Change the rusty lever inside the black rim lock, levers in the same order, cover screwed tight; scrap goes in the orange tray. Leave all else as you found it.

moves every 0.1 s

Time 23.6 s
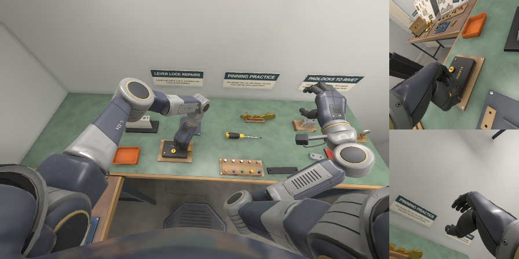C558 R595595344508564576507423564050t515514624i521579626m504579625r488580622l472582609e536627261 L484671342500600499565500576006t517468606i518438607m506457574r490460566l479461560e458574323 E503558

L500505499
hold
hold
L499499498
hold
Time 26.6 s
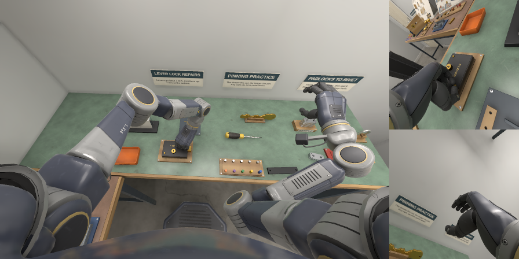C558 R595595344508564576507423564050t515514624i521579626m504579625r488580622l472582609e536627261 L485675341500600500565500576000t518464605i519445607m506457571r490460563l479461557e460577322 E503558

Lr500499498
Lt500497499i500505498m500500498r500499498l500499498
Lt500496499m500500498r500499498
Li501506497m500499498r500499498l500499498
Lt500495498i501507497m500499498r500499498
L499500499500496500500t501494497i502508496m500499498r500499498l500500498
L500500500500476500500t501493497m500500498r500499498
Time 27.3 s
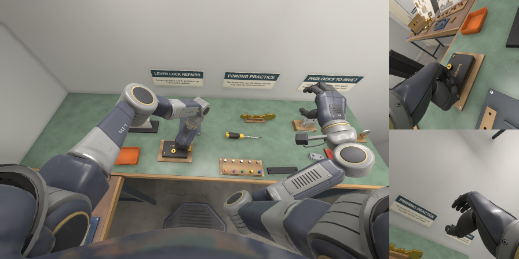C558 R595595344508564576507423564050t515514624i521579626m504579625r488580622l472582609e536627261 L485675341500600501560500580000t518464606i519445608m506455567r490458559l478459553e459577322 E503558

L500500500500455500500i502509495m500500498l500499499
L500500501500446500500t501492496m500500498r499500498l500499499
L499500501500444499500
L498500501501444499500
L498500501500444500500t502492496i500510494m500500498r500499499l500500499
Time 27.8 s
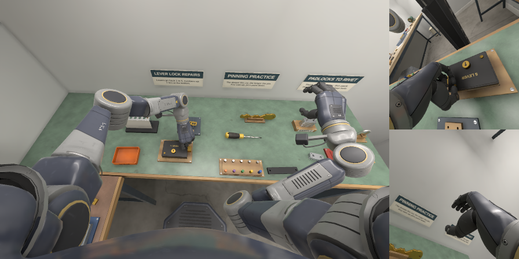C558 R595595344508564576507423564050t515514624i521579626m504579625r488580622l472582609e536627261 L485675342500600501464499593000t517463606i521445608m506455564r489458557l478459552e441581321 E503558

L498500501500444500500
L497500500500444500500e442497484
L496500499501443499500
L496500499501444499500
L497500499500447499500t504492496i496509494r500500499
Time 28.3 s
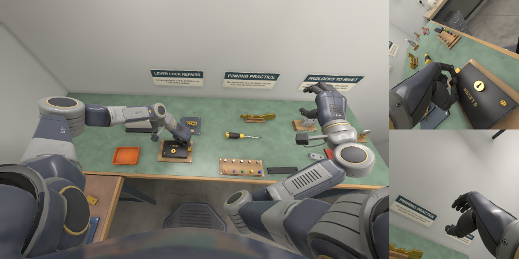C558 R595594344508564576507423564050t515514624i521579626m504579625r488580622l472582609e537627261 L485675343499600500401499516000t516463605i525447608m506455563r490457556l478459551e412579313 E503558

L497500499500450499500
L498500500501460499500
L498500502501474500500t504492496i501509494
L498500502500482500500
L497500501500485500500
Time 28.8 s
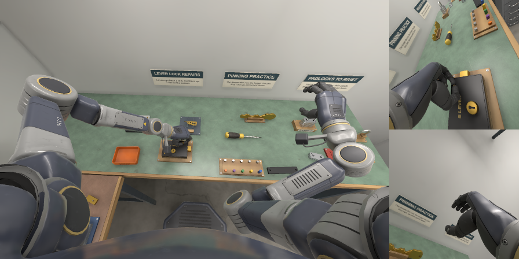C558 R595594344508564576507423564050t515514624i521579626m504579625r488580622l472582609e536627262 L485674342500600500409500459000t520464606i519445608m506455563r490457556l478459551e411566316 E503558

L498500500500485500500
L498499500501485500500e514489508
Re498498502 L498500500501485500500e505498502
L498500499500478500500e505502502
L498499499500464500500e503511500
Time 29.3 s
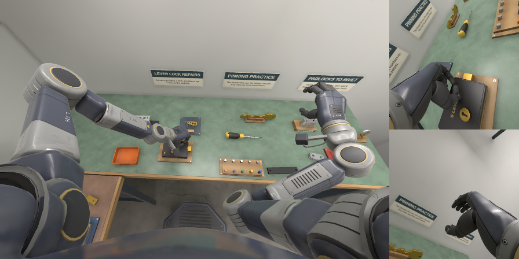C558 R595594344508564576507423564050t515514624i521579626m504579625r488580622l472582609e536626262 L485675343501600501429501429000t521464606i519445608m506455563r490457556l478459551e418561320 E503558

L498500499500453500500t498492496e490534490
L498500498500447500500e483559478
L498500498499445500500
L498500497499444500500
L498500497500444501500e531545491
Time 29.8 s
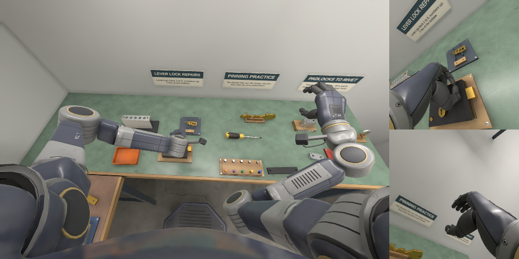C558 R595595344508564576507423564050t515514624i521579626m504579625r488580622l472582609e536626261 L484675342500600500522500402000t520464607i519445608m506455563r490457556l478459551e418587312 E503558

L499500497500444500500e538539493
L499500497501444500500t499495497i501506496
L500500497501444500500t500499499i500502499e542526493
L500501497500458500500t500501500i500499500
L500500498500500500500t500503500i500497500
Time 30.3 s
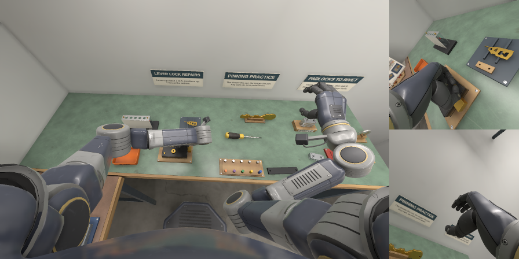C558 R595595344508564576507423564050t515514624i521579626m504579625r488580622l472582609e536627261 L484675341500600499588500453000t520464606i519444608m506455563r490457556l478459551e437602308 E503558

L499500500501538500500t500504500i500496500e473486504
L499499501502554499500t500505500i499494500m500500501r500500501l500500501e462474508
L499499501501556500500t499502500i499495500m500501506r500502504l501501504
L499500501500556500500t498500500m500502507r500501503l501501503e463463507
L500500501500556500500i500499500m500501507r500502506l501502505
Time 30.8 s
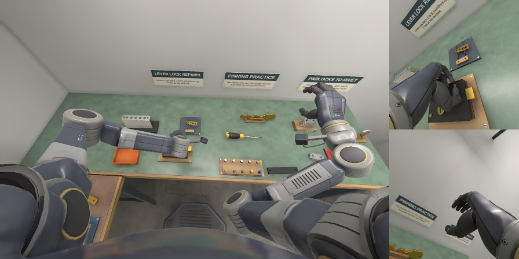C558 R595595344508564576507423564050t515514624i521579626m504579625r488580622l472582609e537627261 L484675342500600500509500400006t519468606i518437608m506457569r490458559l478460554e419589312 E503558

L501499500500556500500m500500506l500500503
L501499500500556500500t499500500r500500504l500500503e477462503
L501499500500556499500r500500502
L502499500500556499500i500502500r500500502l500500502
L503499499500556499500
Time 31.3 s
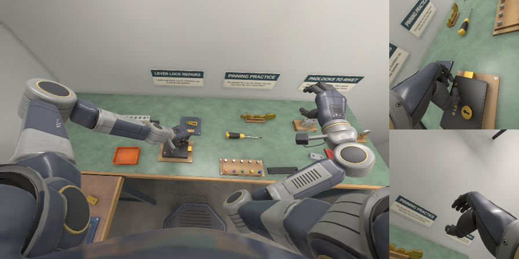C558 R595594344508564576506423564050t515514624i521579626m504579625r488580622l472582609e537626261 L484675343500600501418500443007t518468606i517435609m506457574r490460565l478460559e411567315 E503558

L505499497499556500500r500500502l501500501e525479516
L506499494499557500500i501504499r500500501e526496513
L507499491499557500500i501505498l501501500e520516507
L507500488499557500500l500501500e517533502
L504500485498557501500i501505497e523538501
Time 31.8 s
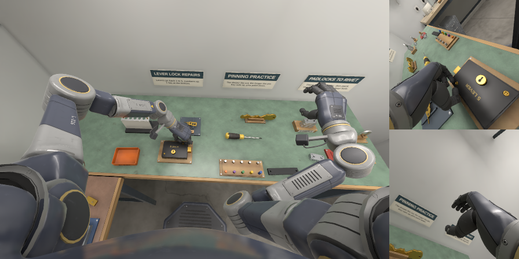C558 R595595343508564576507424564050t515514624i521579626m504579625r488580622l472582609e536627259 L485675341500600500410500543005t518468606i518440607m506457574r490460566l479461559e421568318 E503558

L501500490500557501500i500501499
L500500498500556501500i500499500
L503500500500556500500i500498501e559514507
L504500501500556500500
L503500499500556501500m500500501
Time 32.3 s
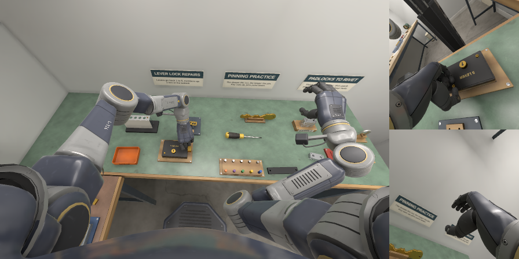C558 R595595344508564576507423564050t515514624i521579626m504579625r488580622l472582609e536627261 L484675342500600500494500600005t518468606i518439608m506457574r490460566l478461559e445577323 E503558

L502500497500555501500t500495500i500505500e542506495
L501499496500555500500
L500500497500549500500i500505500e520500497
L501500499501528500500t500502500i501505500
L501500499500509500500i501505500
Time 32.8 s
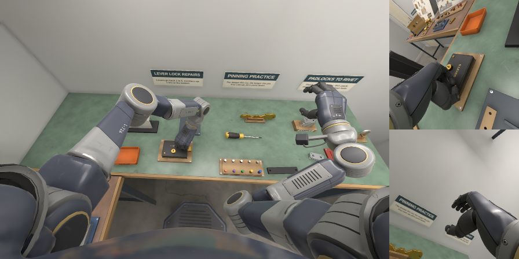C558 R595594344508564576507423564050t515514624i521579626m504579625r488580622l472582609e536627261 L485674341500600500565500576000t518465606i519445608m507457574r490460566l478461559e459577322 E503558

L500500499i500501500
Lt500497498i500503497m500500499r500500499
L500500500501492500500m500500497r500500497l501500498
L501500500501471500500t501496499i501504498
L501500500501452500500t501497499i501505498m500500497r500500497l501500497
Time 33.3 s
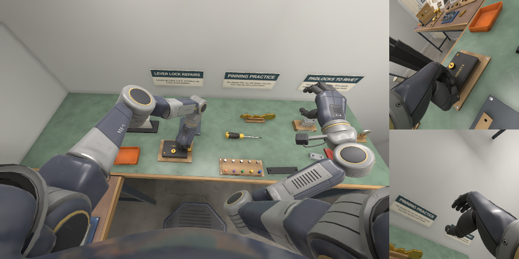C558 R595594344508564576507423564050t515514624i521579626m504579625r488580622l472582609e536627261 L485675342499600501542500591000t518464606i519445608m507457572r490460563l479461557e457579322 E503558

L500500501500445499500t501496499m500500497r500500497
L500500501500443499500t501495498i501506497m500500497l500499498
L499500501500443499500m500500497r500499498l500499498
L499500501500443499500t501494497i501507496m500500497r500499498
L498500501500443500500i501508496r500499498l500499498
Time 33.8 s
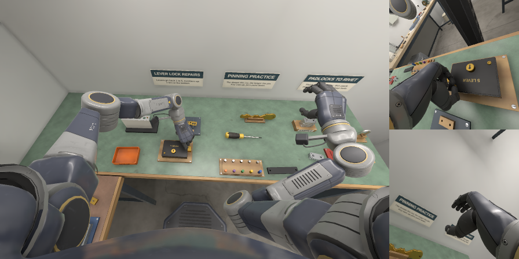C558 R595594344508564576507423564050t515514624i521579626m504579625r488580622l472582609e536627261 L485674342500600500442500582000t517464606i519445608m507457567r490459560l479460554e433581320 E503558

L498500501500443500500t501493496m500499498r500499498
L498500501501443500500t501492496i502509495m500499498r500499498l500499498
L497500501501444500500
L497500501500446499500m500499498r499499498l500499498
L497500500500450499500
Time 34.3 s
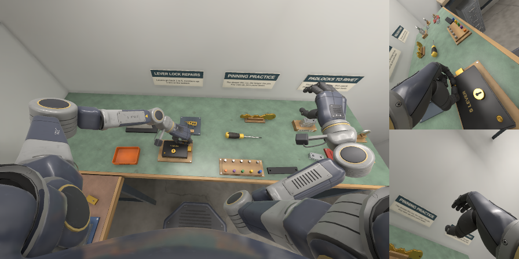C558 R595594344508564576507423564050t515514624i521579626m504579625r488580622l472582609e537627261 L485674343499600500400499494000t517464606i520445608m507455564r490458557l478458551e408578311 E503558

L497500499500464499500
L497500499500480499500
L498501499500487500500
L498501499500488500500
L498501498500489500500
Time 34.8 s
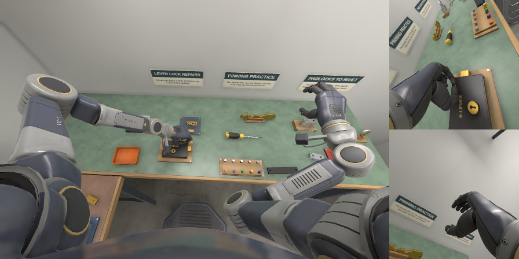C558 R595594344508564576507423564050t515514624i521579626m504579625r488580622l472582609e536627261 L485674343500600500409500460000t517464606i520445608m507455563r490457556l478458551e412565316 E503558

L498500498500489500500
L498500499500489500500e512491507
L498500499500489500500e504498502
Re498498503 L498500498500489500500
L498500498500488500500e502500501
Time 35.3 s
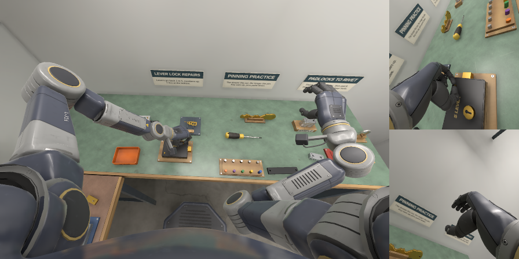C558 R595595344508564576507423564050t515514624i521579626m504579625r488580622l472582609e536626261 L485674343500600501418500442000t517464606i520445608m507455563r490457556l478458551e418560320 E503558

L499500499500477500500e503504501
L499500499500461499500e498518497
L498500498500450500500e487544486
L498500497500445500500t503491495m500500499r500499499e488563478
L498501497499444500500
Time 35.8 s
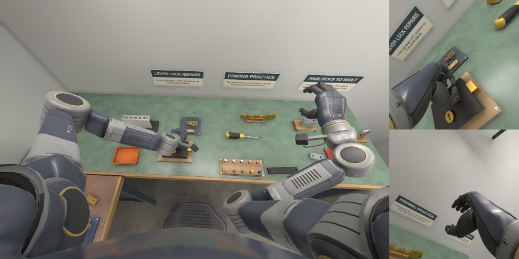C558 R595594344508564576507423564050t515514624i521579626m504579625r488580622l472582609e536626261 L484674343500600501486501401000t518464606i520445608m507455563r490457556l478458551e414577315 E503558

L499501497499444500500
L500501497500443500500e534543492
L500500497500443500500
L501500497501444500500t501496498i500505497e542531493
L501501497501444500500t500499500i500501500
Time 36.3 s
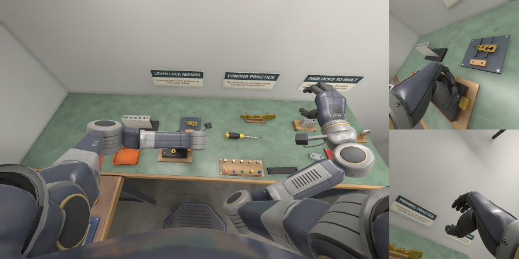C558 R595595344508564576507423564050t515514624i521579626m504579625r488580622l472582609e536626261 L484674342500600500579500439000t518464606i520446608m507455563r490457556l478458551e431599309 E503558

Lt500502500i500498500
L500501499500513500500t500503500i500497500e492495502
L500500500500545500500t500505501i500496500e468481507
L498499500501555500500t500503500i500496500e460473507
L498499501501556500500t500501500i500495500m500501502r500501502l500501501
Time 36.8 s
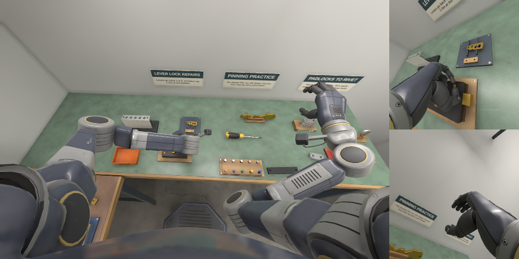C558 R595594344508564576507423564050t515514624i521579626m504579625r488580622l472582609e536627262 L484675342499600501543501410006t518469606i520440608m507455563r490457556l478458551e426596311 E503558

L500499501500556500500i499497500m500501506r500502504l500502504e463461507
L501500500499555500500m500502507r501503505l501503504e469456508
L500500500499555500500i499500500m500501507r500501505l501501505e470462501
L501499501500556499500i499500500m500500505r500500504
L502498500500556499500r500499503l500500503
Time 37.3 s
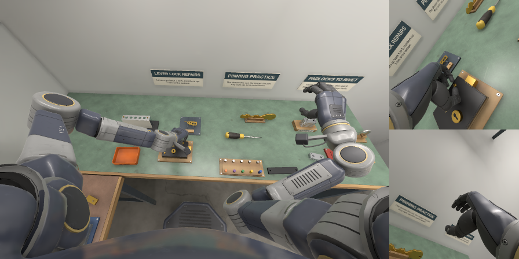C558 R595594344508564576507423564050t515514624i521579626m504579625r488580622l472582609e537626261 L484675343499600501443500418007t518468606i518436609m507457572r490459563l478460557e410575312 E503558

L502499499500556499500r500500502
L504499498500556499500
L505499496499556500500i501504498r500501501l501500501e525483515
L507499493499557500500i501505498e522503510
L508499490499557500500i501505497e518522505
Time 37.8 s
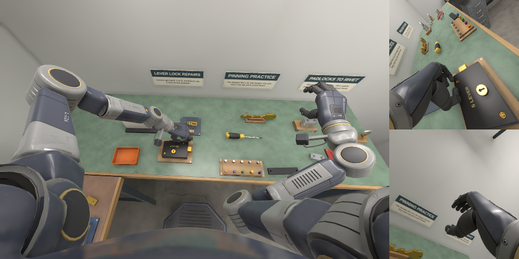C558 R595595343508564576507424564050t515514624i521579626m504579625r488580622l472582609e536627260 L484674344500600502400499508007t518468606i517436609m507457573r490460565l479461559e418562318 E503558

L507499487498558500500i501506497e517536500
L504500484498558501500e529536503
L500499496501555501500i500501500m499500501
L502499499500555500500i500498501r500500501
L504500501500556500500e558515505
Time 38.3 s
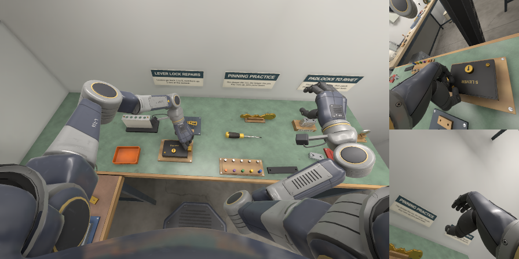C558 R595594344508564576507423564050t515514624i521579626m504579625r488580622l472582609e537627262 L484674342500600501459499591005t518468606i518439607m506457574r490460566l479461559e436575323 E503558

L504501501500556500500m500500501l500500501
L502501499500556501500e550509497
L502499497500556501500t499495500i500505500
L501499496500555500500
L501499498500543500500t500496500e515499497
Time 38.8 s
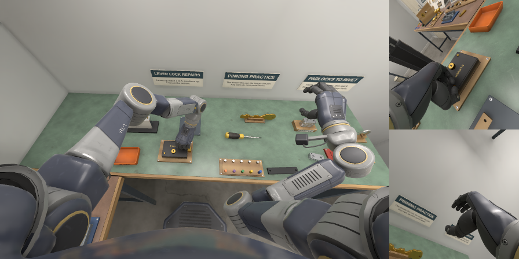C558 R595595344508564576507423564050t515514624i521579626m504579625r488580622l472582609e536627261 L484674342500600500557500582000t517465606i518442608m506457574r490460566l479461560e458577322 E503558

L501500499500521500500t500501500i500505500
Lt500503500
Li501505500
Lt500499499i500502499l500500499
L500500500501487500500t501496498i501503497m500500498r500500498l500500498
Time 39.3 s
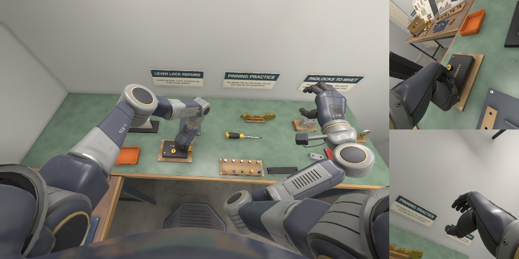C558 R595594344508564576507423564050t515514624i521579626m504579625r488580622l472582609e537627261 L485674341500600500564500577000t517466606i519445608m506457574r490460566l479461559e459578322 E503558

L501500500501464500500m500500497r500500497l500500497
L501500501500449499500t501496499i501504498m500500497r500500497
L500500501500444499500m500500497r500500497l501499498
L499500501501444500500t500496499i500506498m500500497l501499498
L499500501501444500500t501495498i501506497m500500497r500499498l500499498
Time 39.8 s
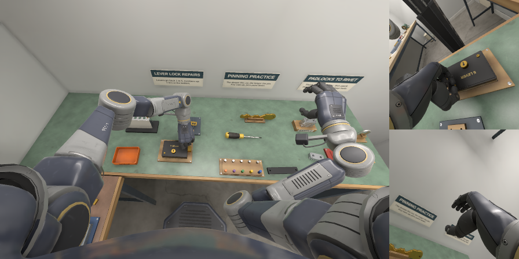C558 R595595344508564576507423564050t515514624i521579626m504579625r488580622l472582609e536627261 L485674342499600501475499597000t517464606i519445608m506457569r490460562l479460555e444581322 E503558

L499500501500443499500i501507497m500500497r500499498l500500498
L498501501500443499500t501494497i501507496m500500497r500499498l500499498e442501485
L498501501501443499500t501493497i501508496r500499498l500499498
L497500501501443500500m500499498r499499498
L497500501500445500500t502492496i502509495m500499498r499499498l500500498
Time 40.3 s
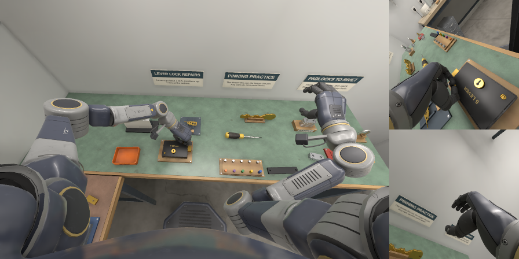C558 R595595344508564576507423564050t515514624i521579626m504579625r488580622l472582609e537627261 L485674343499600500403499525000t517464606i519445608m506456565r490458558l478459553e414580313 E503558

L497501500500448499500
L497501500501455499500m500499498r500499498l500500499
L497500499501470499500
L498500498500483500500
L498501498500488500500
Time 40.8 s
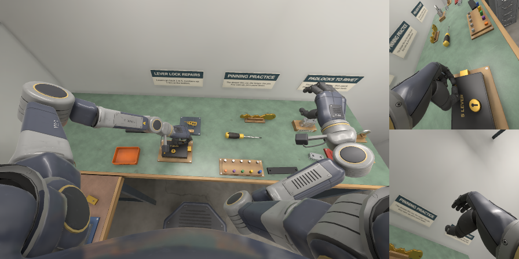C558 R595595344508564576507423564050t515514624i521579626m504579625r488580622l472582609e536627261 L485674343500600500406500466000t518464606i520445608m506455563r490457556l478459551e409569314 E503558

L498501498500489500500
L498500498500489500500
L499500498500489500500
L499500498500489500500e511494506
Re498499504 L498500498500489500500
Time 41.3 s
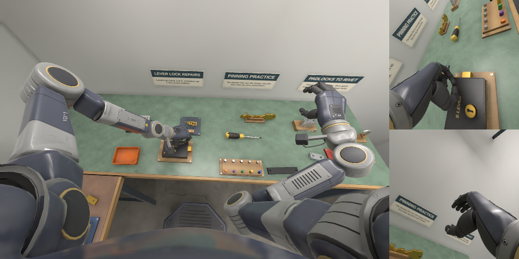C558 R595595344508564576507423564050t515514624i521579626m504579625r488580622l472582609e537627261 L485674343500600500415501447000t518464606i520445608m506455563r490457556l478459551e417560319 E503558

L498500498500489500500e502500501
L499500498500487500500e503503501
L499500498500472500500e502509500
L499500498501455500500e494527494
L499500498500447500500e484555481
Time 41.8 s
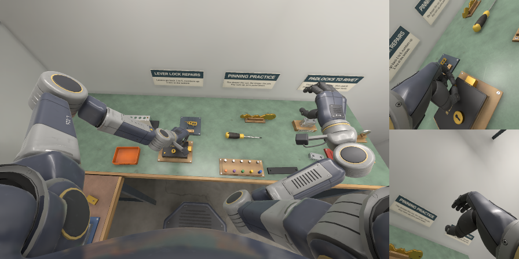C558 R595594344508564576507423564050t515514624i521579626m504579625r488580622l472582609e536626262 L485674343500600501455501411000t517464606i520446608m506455563r490457556l478459551e417565319 E503558

L498500497499445500500
L499500497499444500500
L500501497500443500500
L500501497501443500500e535543491
L500500497501443500500t501493496i500507496
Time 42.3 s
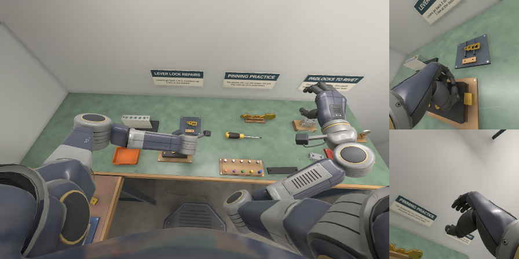C558 R595594344508564576507423564050t515514624i521579626m504579625r488580622l472582609e536626262 L484674342500600500555500416000t518464606i520445608m506455563r490457556l478459551e424594311 E503558

L501500497501444500500t500497499i500503499e542528493
L501501497500449500500t500501500i500499500
L500501498500485500500t500502500i500498500e511505498
L500500499501529499500t500504501i500496500
L499500501501551499500t500505500i500496500e463479506
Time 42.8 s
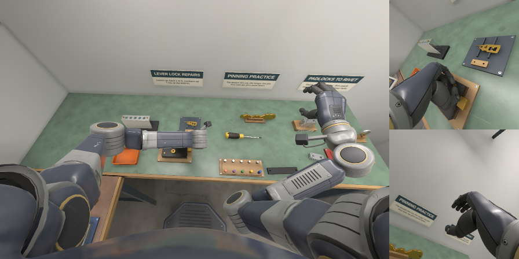C558 R595595344508564576507423564050t515514624i521579626m504579625r488580622l472582609e536626261 L484675341500600500571500429004t517467606i519442608m506455563r490457556l478459551e432601309 E503558

L499499501501555500500t500502500e461469509
L499499501501556500500i500496500m500501503r500501502l500500502
L500499500500556500500i499497500m500501506r500502504l500501504e465460506
L500500500500556500500m500500506r500501503l500501503
L501499501500556500500m500500506r500503504l501502503e474463501
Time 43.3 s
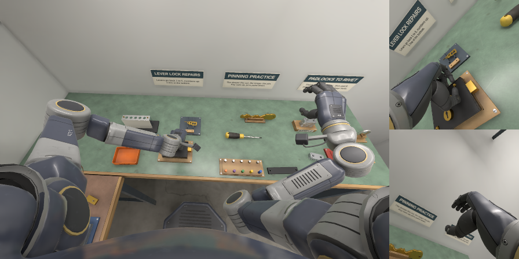C558 R595595344508564576507423564050t515514624i521579626m504579625r488580622l472582609e536626261 L484675342499600500473500404007t517468606i518438608m506455569r490459560l478460555e413581312 E503558

L501498500500556500500m500501505r500502504l501501504
L501498501500555499500m500501504l501501504
L502498502500555499500m500500502r500500502l500500502
L503498502500556499500m500500501r500500502l500500502e524474517
L503498502500556499500m500500501r500499501
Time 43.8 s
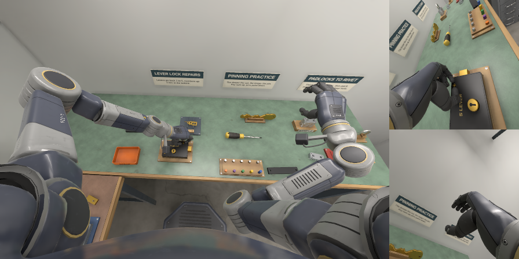C558 R595594344508564576507423564050t515514624i521579626m504579625r488580622l472582609e536627261 L484675342500600501403500476006t517468606i518438608m506457574r490461565l478461559e415562318 E503558

L503499500500556500500r500499501e518509507
L503498499500556500500r500499501e514528502
L500500498499555501500e519537500
L499500498499555501500
L500500497499555501500
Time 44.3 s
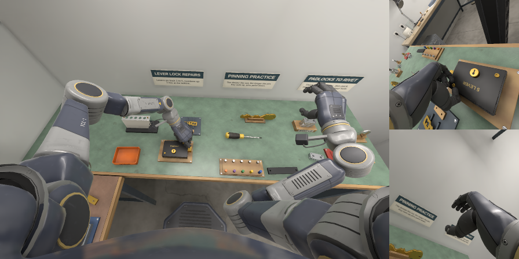C558 R595594344508564576507423564050t515514624i521579626m504579625r488580622l472582609e537627261 L485675342500600501431499572006t517468606i518438608m506457574r490460566l478461560e427573321 E503558

L503499497500556501500e555515507
L503499497500556500500
L502499496499556500500
L501499497500556501500t500497500i500503500e546506497
L500499497500556501500t500495500i500505500
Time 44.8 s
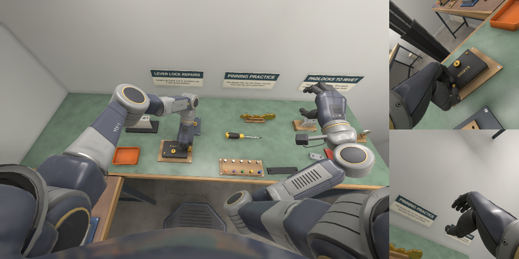C558 R595595344508564576507423564050t515514624i521579626m504579625r488580622l472582609e536627261 L485675342500600501529499596004t517467606i518439608m506457574r490460566l478461560e453578322 E503558

L499499497500553501500e524499498
L500499498500534500500i500505500
L501500498500513500500t500502500i501505500
Lt500504500i501505500
Lt500502500i500501499
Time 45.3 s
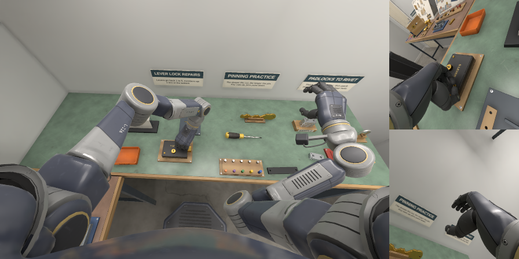C558 R595594344508564576507423564050t515514624i521579626m504579625r488580622l472582609e537627261 L485674341500600500566500576001t517466606i519445608m506457574r490460566l478461560e460577322 E503558

Lt500497498i500503497m500500498r500500499l501500498
L500500500500494500500t501495498m500500497r500500497l501500497
L500500500500474500500t501495498i501504498m500500497
L500499500501454499500i501505498m500500497r500500497l500500497
L500499500501445499500t500496498i501506497m500500497r500500497
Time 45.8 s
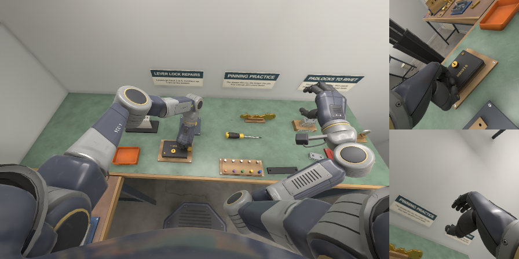C558 R595594344508564576507423564050t515514624i521579626m504579625r488580622l472582609e536627261 L485674342500600501524499597000t518464605i519445608m506456570r490460562l479461556e455579322 E503558

L499500501500444499500t500495498i501507497m500500497l500499498
L499500501500444499500t501494497i502508496m500500497r500499497l501499498
L499500501500443500500m500500497l501499498
L498500501500443500500t502493497i501509495m500500497r500499498l500499498
L498500501500444499500t502492496i500509495r500499498l500499498
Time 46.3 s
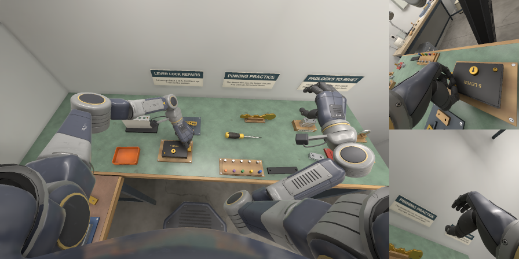C558 R595594344508564576507423564050t515514624i521579626m504579625r488580622l472582609e536627261 L485674342499600500428499569000t517464605i519445608m507456565r490459559l479459553e428581319 E503558

L497500501500444499500m500499498
L497500500500444500500
L497500500501447500500m500499498r499499498l500499499
L497500500501451500500
L497500499500464499500
